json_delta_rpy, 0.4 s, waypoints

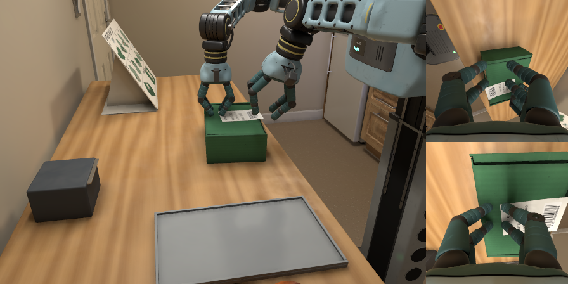R 500 -78 972, 1 0 -100, -99 13 -1, 13, tips 19 -15 131, 19 15 131, -19 15 131, -19 -15 131. L 413 92 1031, 28 -18 -94, 94 -12 31, 30, tips 19 23 131, 19 -24 131, -19 -23 131, -19 23 131. Base. Camera 649 832 1322, -13 -89 -44, -99 16 -2

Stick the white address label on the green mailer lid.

{"right": {"position": {"x": 1.8, "y": -1.6, "z": 3.3}, "rotation": {"roll": 0.0, "pitch": 0.6, "yaw": 0.1}, "grip": 0.23, "thumb": {"thumb_x": 0.0, "thumb_y": -11.0, "thumb_z": 3.0}, "index": {"index_x": 0.0, "index_y": 1.7, "index_z": 0.2}, "middle": {"middle_x": 0.0, "middle_y": 2.4, "middle_z": 0.6}, "ring": {"ring_x": 0.0, "ring_y": -9.0, "ring_z": 3.0}}, "left": {"position": {"x": 3.1, "y": 0.1, "z": -1.5}, "rotation": {"roll": 0.0, "pitch": 0.1, "yaw": 0.0}, "thumb": {"thumb_x": 0.0, "thumb_y": -0.1, "thumb_z": 0.0}, "index": {"index_x": 0.0, "index_y": 0.4, "index_z": -0.1}, "middle": {"middle_x": 0.0, "middle_y": -0.1, "middle_z": -0.1}, "ring": {"ring_x": 0.0, "ring_y": 0.0, "ring_z": -0.1}}, "base": {"forward": 0.1, "left": 0.1, "turn_left": 0.0}}
